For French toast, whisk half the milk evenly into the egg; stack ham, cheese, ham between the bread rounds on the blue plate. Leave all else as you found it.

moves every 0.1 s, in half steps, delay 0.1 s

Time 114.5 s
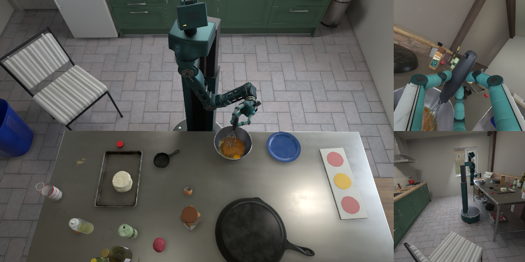C561 R544793429435492424424499565026t500475651i517510650m483510650e516835486

R516502378i500494499m502492498
R577502378i500494499m502492498
R574500457i500494499m502492498
R523498562i500494499m502492498
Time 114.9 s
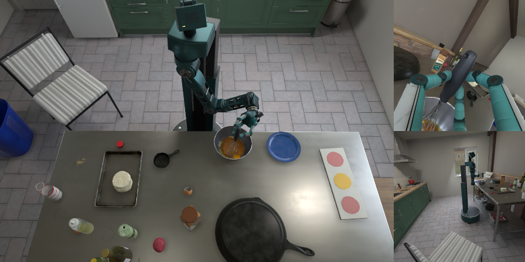C561 R550793408434492426425499567026t500475651i517510650m483510650e519834480

R448498612i500494499m502492498
R388498595i500494499m502492498
R413498518i500494499m502492498
R497500434i500494499m502492498
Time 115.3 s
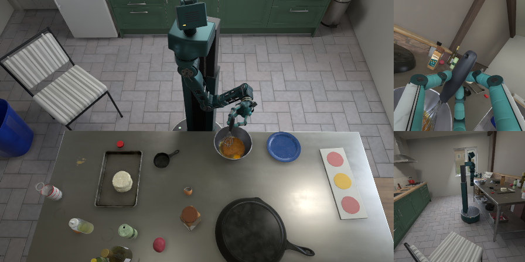C561 R538793426435492425424499565026t500475651i517510650m483510650e512837486

R587502408i500494499m502492498
R635502441i500494499m502492498
R587500505i500494499m502492498
R481498564i500494499m502492498
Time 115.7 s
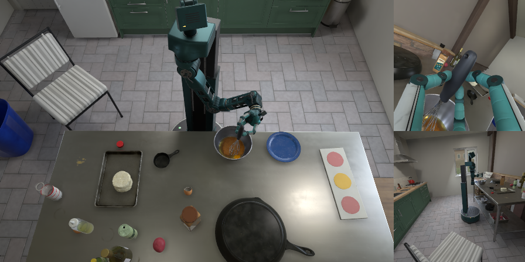C561 R555793413434492426425498567026t500475651i517510650m483510650e522833481

R392498562i500494499m502492498
R353498518i500494499m502492498
R419498470i500494499m502492498
R537500445i500494499m502492498
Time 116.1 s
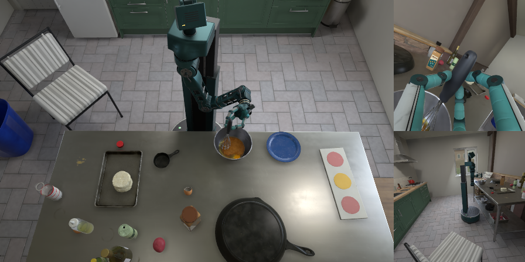C561 R534793421435492425425499566026t500475651i517510650m483510650e510837485

R622502471i500494499m502492498
R645500525i500494499m502492498
R568498553i500494499m502492498
R449496543i500494499m502492497
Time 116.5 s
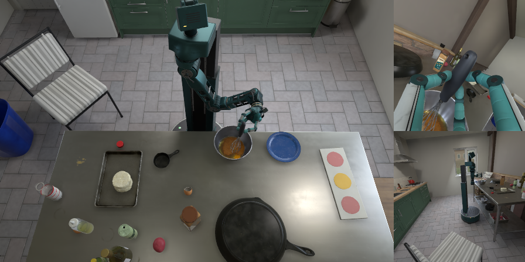C561 R557793419434492425425498566026t500475651i517510650m483510650e523832483

R372500490i500494499m502492498
R367500433i500494499m502492498
R448500432i500494499m502492498
R562500477i500494499m502492498
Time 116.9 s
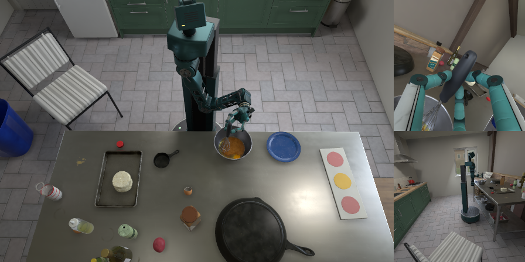C561 R535793414434492425425499566026t500475651i517510650m483510650e511837484

R619498544i500494499m502492498
R607498601i500494499m502492498
R525498580i500494499m502492498
R432498507i500494499m502492498
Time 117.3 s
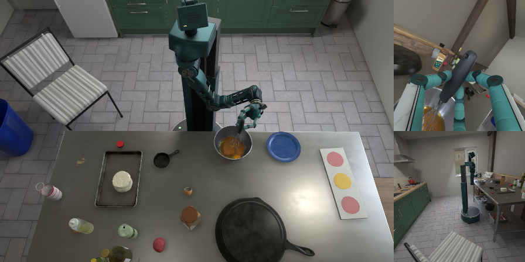C561 R555793425435492425425499566026t500475651i517510650m483510650e522833485

R397500423i500494499m502492498
R427500373i500494499m502492498
R499500416i500494499m502492498
R566502511i500494499m502492498
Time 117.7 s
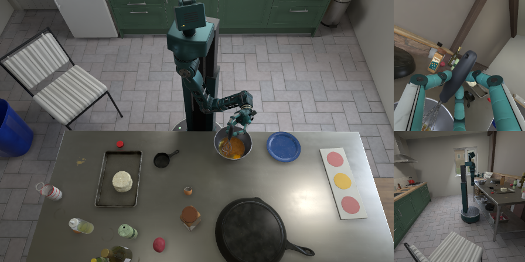C561 R538793409434492426425499567026t500475651i517510650m483510650e513836482

R576500600i500494499m502492498
R531498642i500494499m502492498
R472498582i500494499m502492498
R438498468i500494499m502492498
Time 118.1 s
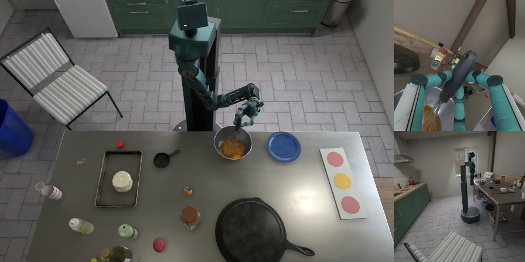C561 R549793429435492425424499565026t500475651i517510650m483510650e519834486

R459500382i500494499m502492498
R513502357i500494499m502492498
R535500425i500494499m502492498
R517500537i500494499m502492498
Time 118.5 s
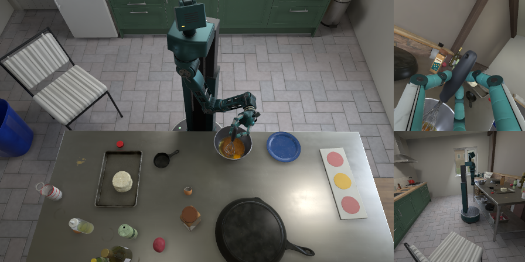C561 R545793407434492426425499567026t500475651i517510650m483510650e516835481

R498498586i500494499m502492498
R491498556i500494499m502492498
Ri500494499m502492498
Ri500494499m502492498
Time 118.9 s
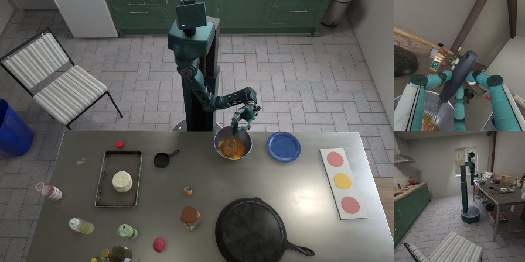C561 R545793419435492425425499566026t500475651i517510650m483510650e516835484

Ri500494499m502492498
Ri500494499m502492498
Ri500494499m502492498
R500498504i500494499m502492498
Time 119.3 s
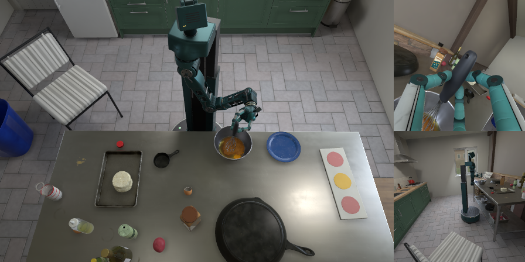C561 R546793418434492425425499566026t500475651i517510650m483510650e517835483

R503498502i500494499m502492498
Ri500494499m502492498
Ri500494499m502492498
Ri500494499m502492498
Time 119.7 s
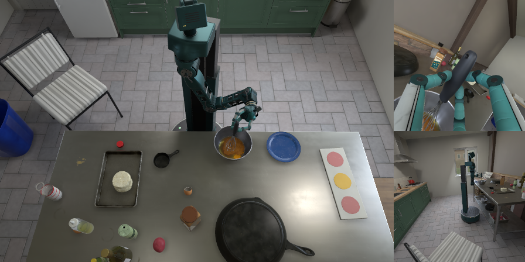C561 R546793418434492425425499566026t500475651i517510650m483510650e517835484

Ri500494499m502492498
Ri500494499m502492498
Ri500494499m502492498
Ri500494499m502492498
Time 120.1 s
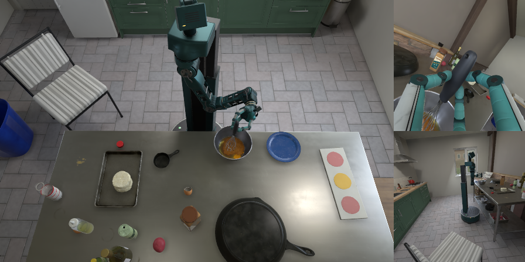C561 R546793419434492425425499566026t500475651i517510650m483510650e517835484

R491500522i500494499m502492498
R468500570i500494499m502492498
R444500562i500494499m502492498
R427498477i500494499m502492498
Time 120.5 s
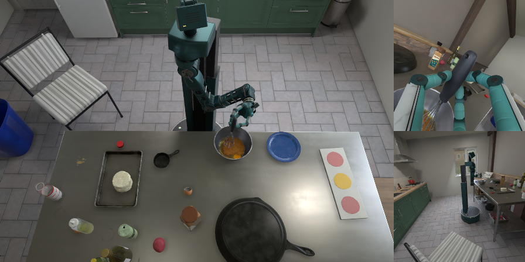C561 R542793427435492425424499566026t500475651i517510650m483510650e515836486

R454498397i500494499m502492498
R524502368i500494499m502492498
R596502405i500494499m502492498
R638500483i500494499m502492498
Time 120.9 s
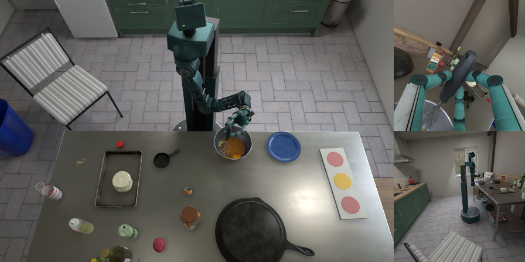C561 R539793409434492426425499567026t500475651i517510650m483510650e511837482

R620498564i500494499m502492498
R558496625i500494499m502492498
R473498629i500494499m502492498
R397500588i500494499m502492498
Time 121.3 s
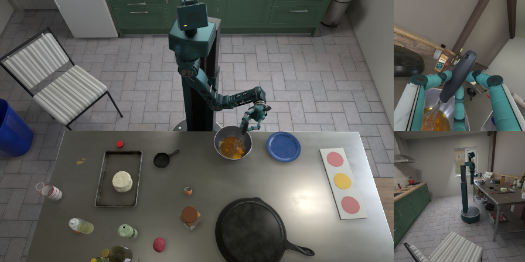C561 R557793423434492425425499566026t500475651i517510650m483510650e526831483

R368500514i500494499m502492498
R385500432i500494499m502492498
R445500382i500494499m502492498
R525500371i500494499m502492498
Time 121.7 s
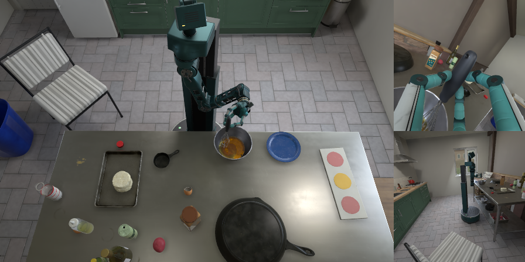C561 R534793421434492425425499566026t500475651i517510650m483510650e509838486

R594500411i500494499m502492498
R636500484i500494499m502492498
R620500562i500494499m502492498
R557498624i500494499m502492498
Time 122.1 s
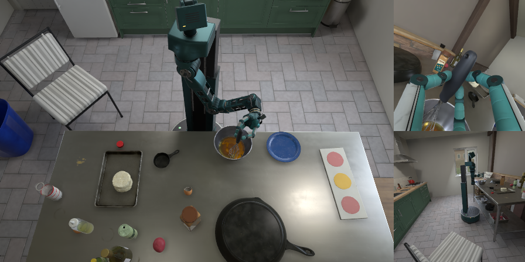C561 R554793409434492426425499567026t500475651i517510650m483510650e521833479

R474498630i500494499m502492498
R398498589i500494499m502492498
R367498515i500494499m502492498
R380500431i500494499m502492498
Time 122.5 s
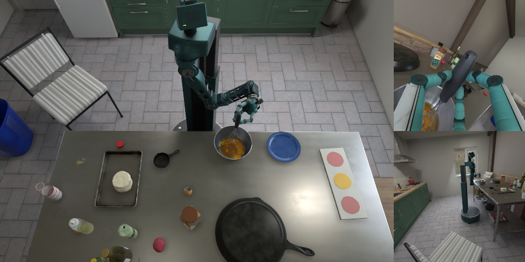C561 R546793431435492424424499565026t500475651i517510650m483510650e519834488

R443500381i500494499m502492498
R526500372i500494499m502492498
R596500412i500493499m502492498
R634500486i500493499m502492498
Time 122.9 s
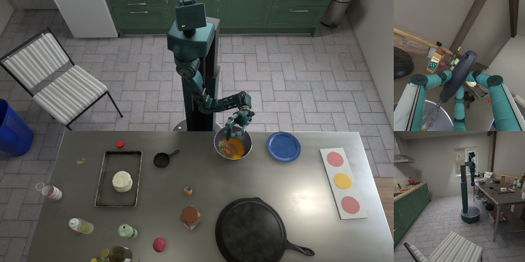C561 R539793409434492426425499567026t500475651i517510650m483510650e511837482

R620498562i500494499m502492498
R557496624i500494499m502492498
R474498630i500494499m502492498
R398500589i500494499m502492498
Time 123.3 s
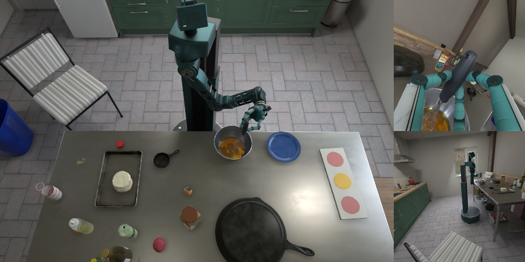C561 R558793423434492425425499566026t500475651i517510650m483510650e526831483

R367500515i500493499m502492498
R380500431i500493499m502492498
R441500380i500493499m502492498
R527500371i500493499m502492498
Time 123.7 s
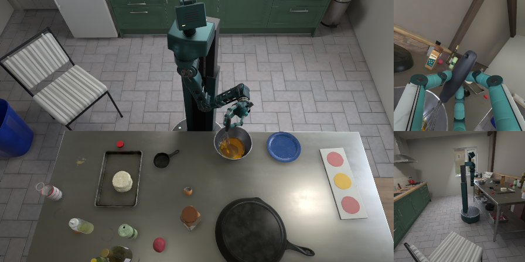C561 R534793421434492425425499566026t500475651i517510650m483510650e509838486

R597500410i500493499m502492498
R636498484i500493499m502492498
R617498562i500493499m502492498
R557498624i500493498m502492497
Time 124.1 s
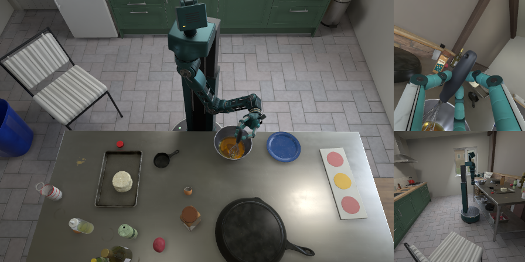C561 R554793409434492426425499567026t500475651i517510651m483510650e521833479

R474498630i500493498m502492497
R398498589i500493499m502492498
R367500515i500493499m502492498
R382500432i500493499m502492498
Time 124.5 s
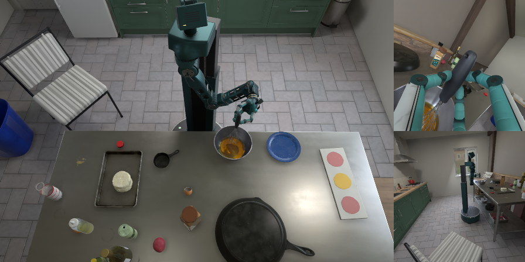C561 R546793431435492425424499565026t500475651i517510650m483510650e519834488

R443500381i500493499m502492498
R526500372i500493499m502492498
R596500412i500493499m502492498
R636498484i500493498m502492498
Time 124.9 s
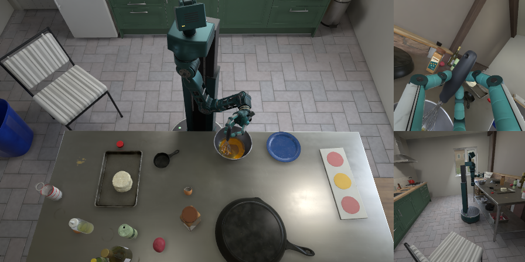C561 R539793409434492426425499567026t500475651i517510650m483510650e511837482

R618498560i500493498m502492498
R555498622i500493498m502492498
R474498630i500493499m502492498
R398498589i500493499m502492498
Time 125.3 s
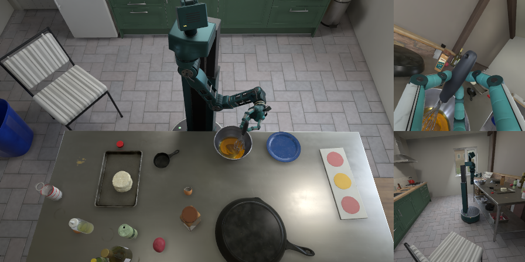C561 R557793423434492425425499566026t500475651i517510650m483510650e526831483

R367500515i500493499m502492498
R382500432i500493499m502492498
R443500381i500493499m502492498
R526500372i500493499m502492498
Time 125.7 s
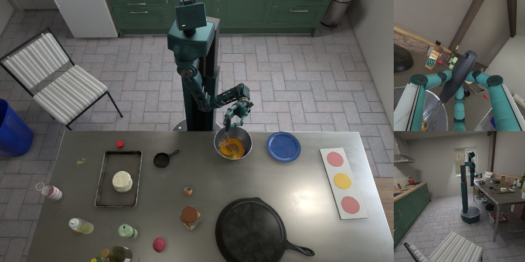C561 R534793421434492425425499566026t500475651i517510650m483510650e509838486

R596500412i500493499m502492498
R636500484i500493499m502492498
R600498544i500493499m502492498
R500498571i500493499m502492498
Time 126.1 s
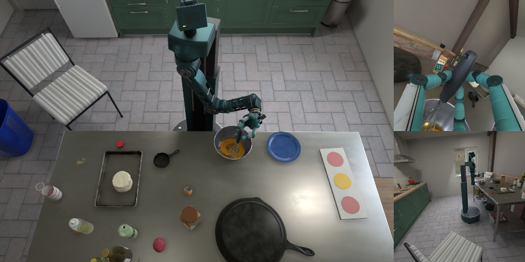C561 R554793409434492425425499566026t500475651i517510650m483510650e521833479

R432498559i500493498m502492498
R440498531i500493498m502492498
Ri500493498m502492498
Ri500493499m502492498
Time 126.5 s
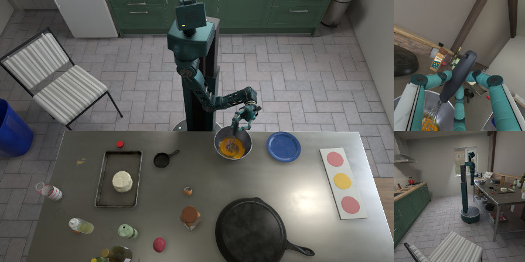C561 R545793419435492425425499566026t500475651i517510650m483510650e517835484

Ri500493499m502492498
Ri500493499m502492498
R496498500i500493499m502492498
R494498498i500493499m502492498
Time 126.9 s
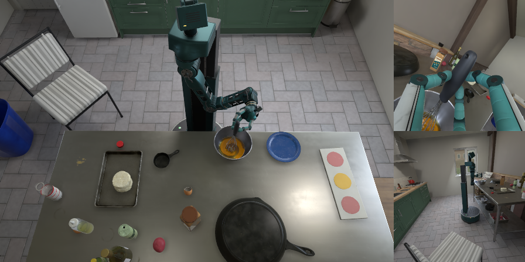C561 R546793419434492425425499566026t500475651i517510650m483510650e517835484

R497500498i500493499m502492498
Ri500493499m502492498
Ri500493499m502492498
Ri500493499m502492498
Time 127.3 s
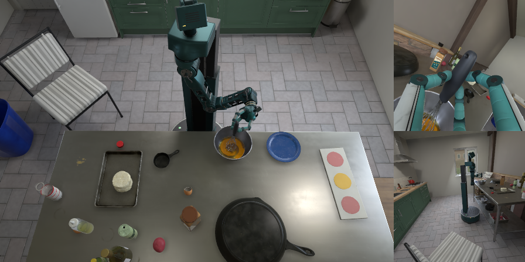C561 R546793418434492425425499566026t500475651i517510650m483510650e517835483

Ri500493498m502492498
Ri500493498m502492498
Ri500493498m502492498
Ri500493499m502492498
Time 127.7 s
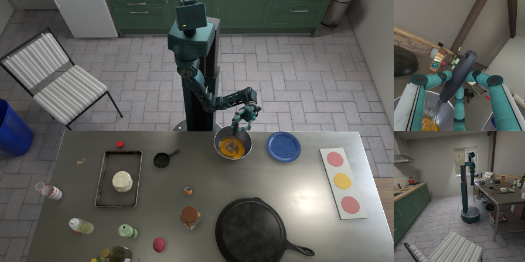C561 R546793418434492425425499566026t500475651i517510650m483510650e517835483

Ri500493499m502492498
Ri500493499m502492498
Ri500493499m502492498
Ri500493499m502492498
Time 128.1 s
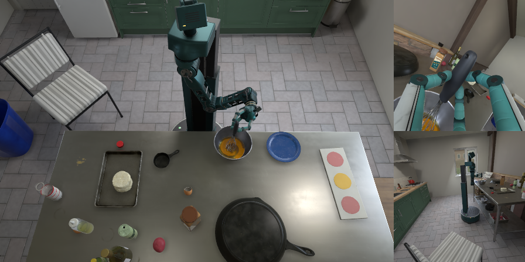C561 R546793418434492425425499566026t500475651i517510650m483510650e517835483

Ri500493499m502492498
Ri500493499m502492498
Ri500493499m502492498
Ri500493499m502492498
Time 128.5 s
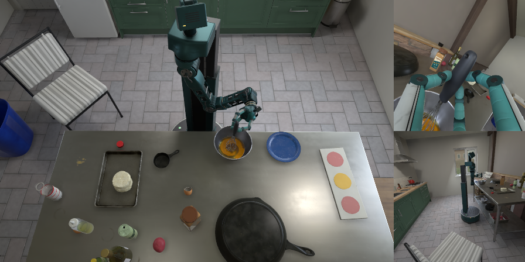C561 R546793418434492425425499566026t500475651i517510650m483510650e517835483

Ri500493498m502492498
Ri500493498m502492498
Ri500493499m502492498
Ri500493499m502492498
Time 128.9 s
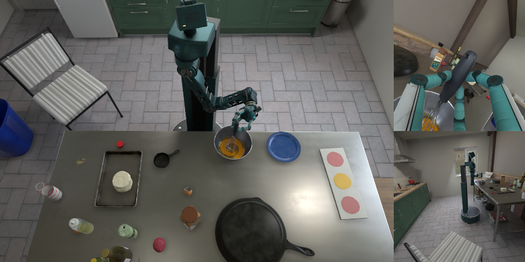C561 R546793418434492425425499566026t500475651i517510650m483510650e517835483

Ri500493499m502492498
Ri500493499m502492498
Ri500493499m502492498
Ri500493499m502492498
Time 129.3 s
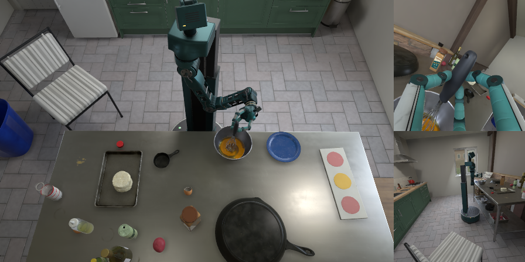C561 R546793418434492425425499566026t500475651i517510650m483510650e517835483

Ri500493498m502492498
Ri500493498m502492498
Ri500493499m502492498
Ri500493499m502492498
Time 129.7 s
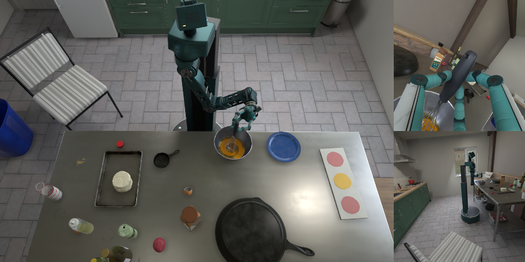C561 R546793418434492425425499566026t500475651i517510650m483510650e517835483

Ri500493499m502492498
Ri500493499m502492498
Ri500493499m502492498
Ri500493499m502492498
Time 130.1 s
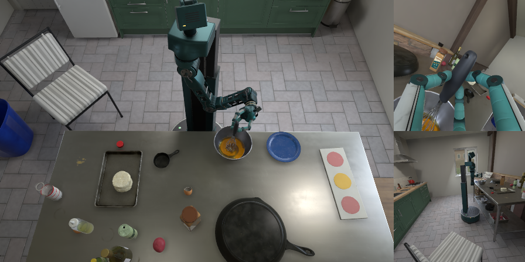C561 R546793418434492425425499566026t500475651i517510650m483510650e517835483

Ri500493498m502492498
Ri500493498m502492498
Ri500493499m502492498
Ri500493499m502492498
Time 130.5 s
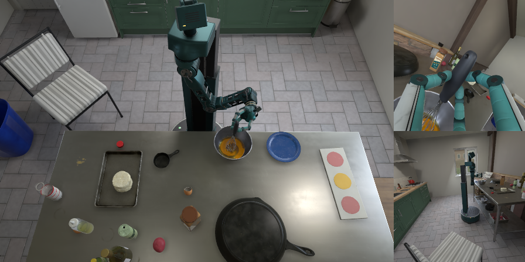C561 R546793418434492425425499566026t500475651i517510650m483510650e517835483

Ri500493499m502492498
Ri500493499m502492498
Ri500493499m502492498
Ri500493499m502492498
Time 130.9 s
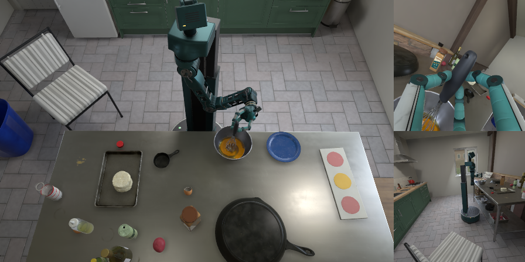C561 R546793418434492425425499566026t500475651i517510650m483510650e517835483

Ri500493498m502492498
Ri500493498m502492498
Ri500493499m502492498
Ri500493499m502492498
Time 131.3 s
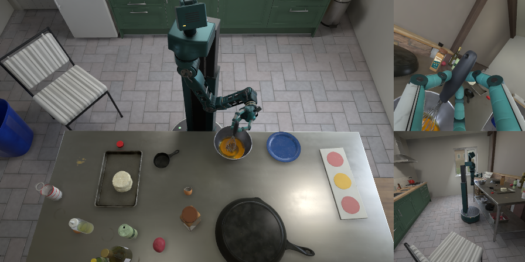C561 R546793418434492425425499566026t500475651i517510650m483510650e517835483

Ri500493499m502492498
Ri500493499m502492498
Ri500493499m502492498
Ri500493499m502492498
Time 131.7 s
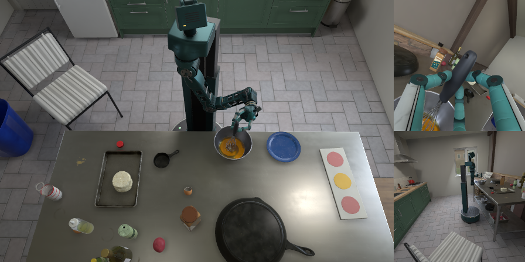C561 R546793418434492425425499566026t500475651i517510650m483510650e517835483

Ri500493498m502492498
Ri500493498m502492498
Ri500493499m502492498
Ri500493499m502492498
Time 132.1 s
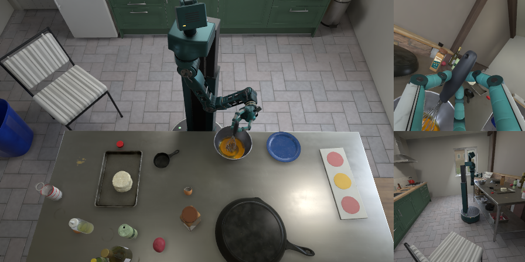C561 R546793418434492425425499566026t500475651i517510650m483510650e517835483

Ri500493499m502492498
Ri500493499m502492498
Ri500493499m502492498
Ri500493499m502492498
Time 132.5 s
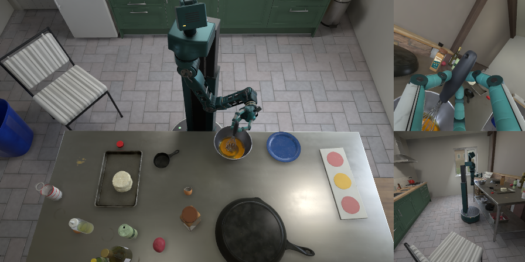C561 R546793418434492425425499566026t500475651i517510650m483510650e517835483

Ri500493499m502492498
Ri500493498m502492498
Ri500493498m502492498
Ri500493499m502492498
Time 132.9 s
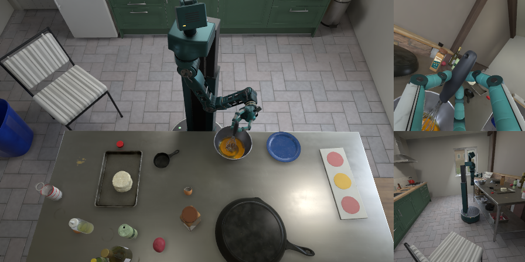C561 R546793418434492425425499566026t500475651i517510650m483510650e517835483

Ri500493499m502492498
Ri500493499m502492498
Ri500493499m502492498
Ri500493499m502492498
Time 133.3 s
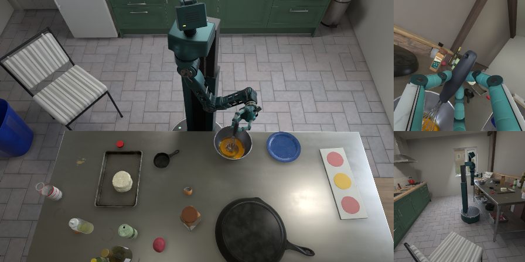C561 R546793418434492425425499566026t500475651i517510650m483510650e517835483

Ri500493499m502492498
Ri500493498m502492498
Ri500493498m502492498
Ri500493499m502492498
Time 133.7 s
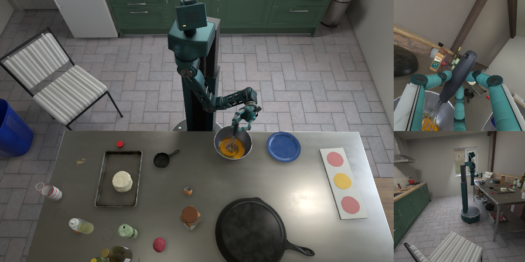C561 R546793418434492425425499566026t500475651i517510650m483510650e517835483

Ri500493499m502492498
Ri500493499m502492498
Ri500493499m502492498
Ri500493499m502492498
